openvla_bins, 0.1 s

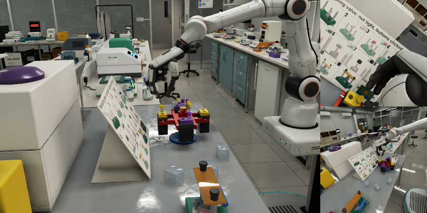R 12 -56 1195, 0 96 29, -100 2 -8, 24, tips 21 44 176, 34 90 178, 9 89 178, -14 56 91, -31 56 84. Base. Camera 1374, -2 -95 -31

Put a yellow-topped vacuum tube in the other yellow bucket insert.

137 125 142 128 123 126 45 128 128 128 128 128 128 128 128 128 128 128 128 128 128 128 128 128 128
